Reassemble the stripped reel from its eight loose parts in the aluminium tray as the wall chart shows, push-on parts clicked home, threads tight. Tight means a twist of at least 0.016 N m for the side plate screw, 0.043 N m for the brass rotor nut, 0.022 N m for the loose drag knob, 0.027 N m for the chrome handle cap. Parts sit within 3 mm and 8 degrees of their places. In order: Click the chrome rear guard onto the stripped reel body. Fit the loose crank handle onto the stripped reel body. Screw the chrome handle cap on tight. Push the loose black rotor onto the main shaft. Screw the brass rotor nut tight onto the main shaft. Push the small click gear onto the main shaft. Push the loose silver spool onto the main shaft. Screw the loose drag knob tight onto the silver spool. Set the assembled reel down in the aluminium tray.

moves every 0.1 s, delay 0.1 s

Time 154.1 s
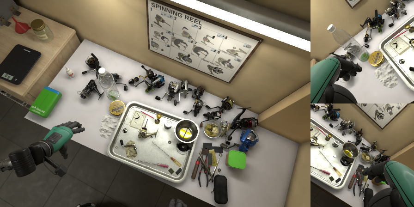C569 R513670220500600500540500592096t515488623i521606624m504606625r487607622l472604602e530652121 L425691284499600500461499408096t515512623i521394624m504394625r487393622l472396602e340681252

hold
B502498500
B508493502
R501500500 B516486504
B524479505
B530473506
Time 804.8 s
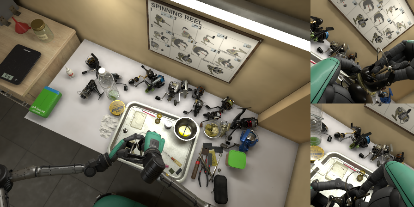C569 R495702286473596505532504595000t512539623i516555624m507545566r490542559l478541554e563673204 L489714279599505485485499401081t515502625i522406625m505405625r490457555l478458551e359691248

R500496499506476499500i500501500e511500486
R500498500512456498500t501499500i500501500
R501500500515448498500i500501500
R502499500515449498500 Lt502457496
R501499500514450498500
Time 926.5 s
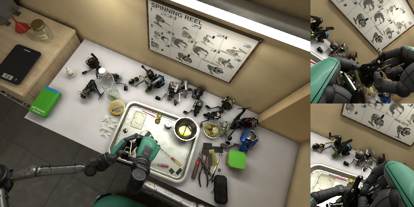C569 R493706287484594529555483582000t517538605i519556608m507545563r490543556l478542551e559672209 L490714279599505484485499401075t514498625i523404625m505410625r490457555l478458551e360691249

R501501501499506500500
hold
hold
R502500499501501499500t503513493i502488493
R502499497503500498500t501503499i501497499
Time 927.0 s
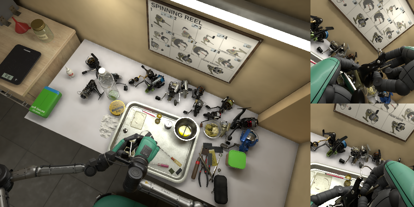C569 R493706287486595529559485579000t517538605i519556608m507545563r490543556l478542551e558671210 L490714279599505484484499401075t514498625i523404625m505410625r490457555l478458551e360691249

R501499496504497498500t500499500i500501500
R501499497504492498500t499498500i498502500 Lt504462496i499532499
R502500498506481499500t500498500i499502500e518501479
R502500499510471499500
R502500499512464498500
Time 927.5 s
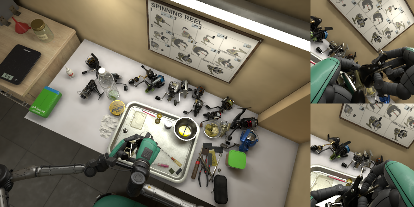C569 R493706286483593534544476587000t517536604i519558608m507545563r490543556l478542551e565672202 L490713278599505484484500401075t513499625i523405625m505411625r490457555l478458551e360691249

R502501499513462498500t499498500i499500499e526503460 Lt506462496i499530499
R502501500511467499500
R501500501508476499500t499498501
R500500501505487500500t500498501
hold
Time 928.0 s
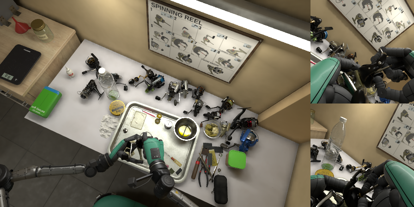C569 R494706287468587537495460591001t516535604i518559607m507545563r490543556l478542551e573672189 L490713278599505484484500401075t514499625i524406625m505411625r490457555l478458551e360691249

Rt500498501
R500500500500500500500
Ri500499500
Rt500499502
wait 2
R500501500t501503502i500500501m499498511r500497510l501497509
R499501501499500500500 Lt506461496i498530499m499509500
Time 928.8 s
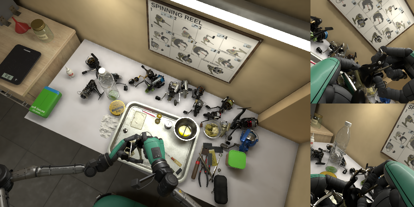C569 R494706287466587537493459591001t517536605i518559608m507544565r490542558l478541553e573672189 L490713278599505484484500401075t514499625i524406625m505411625r490457555l478458551e360691249

R499502502
R498501502t500497501i500499499m500501503 Li498528500
R498501502t501503498i502492496m500501499r500500499l500501499
R498501502t502510494i503486492m500500497r500500497l501500497
Rt502516490i503484489l501500497
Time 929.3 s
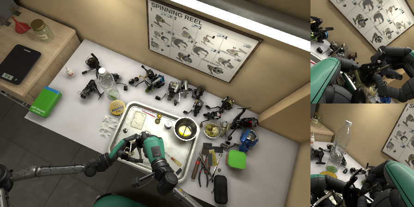C569 R493706288466587536493460591000t517537605i519556607m506543572r490540565l479539558e573672190 L489713279599505485485500401075t516498625i523405625m505411625r490457555l478458550e359691249

Ri503486492m500500497r500500497l501501497
Rt502517490m500500497r500500497l501500497
Rm500500497r500500497l500500498 Lt503462497
Rt503518489m500500497r500500497l500500498
Rm500500497r500501497l500500498
Rt503518488m500500497l500501498
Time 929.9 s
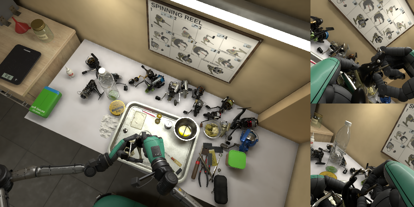C569 R493706288466587536493459591000t518537606i519555606m506543566r490541559l479539553e573672190 L489714279599505485485499401075t516498625i522405625m505411625r490457555l478458550e359691248

Rm500500497r500501498l500501498
Rm500501498r500501498 Lt502462496i500528500
R499502501499500500500m500501498l500501499
R499502501498504500500r499501499l500501499
R498501501496509500500m500501499r499501499l500501499
R498501500495512500500r500501499
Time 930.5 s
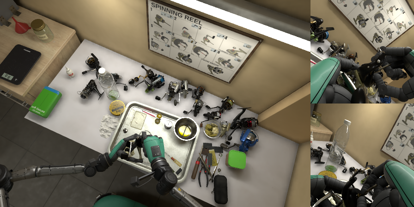C569 R493706288468588535498462592000t517537606i519555606m506544563r490542556l478541551e572672191 L489714279599505485485499401075t516498625i523405625m505411625r490457555l478458551e359691248

R498501501495512501500r500501499
R498502501496512501500t503518487i503487493 Lt501463496i499529500
R499502501496511500500
R499501500497508500500e495497509
hold
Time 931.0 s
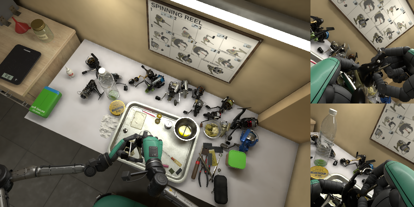C569 R493706288473590534515469594000t516537606i519555606m506545563r490543556l478542551e570672195 L489714279599505485485499401075t515497625i522405625m505411625r490457555l478458551e359691248

hold
hold
R500501499502500500500t502510494i501493497
R501500496504499500500t500499500i500499500
R502500496504496499500i500501500
R501500497504492499500t500498500i500502500 Lt502462497i499532499
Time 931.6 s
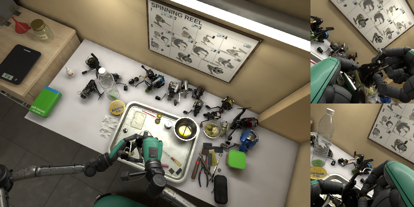C569 R494705287473589537515466593000t516537606i519555606m506545563r490543556l478542551e571673194 L490713278599505484484499401075t514498625i523405625m505411625r490457555l478458551e360692249

R501501499505484499500t500498500i500503500
R501502500507479499500t502503501i500502502m500499512r500497510l501497509
R501501501506485499500t501504501i499502502
R500500502503493500500t501503501
R499500503t500500499i500498499m500500502 Li499529500
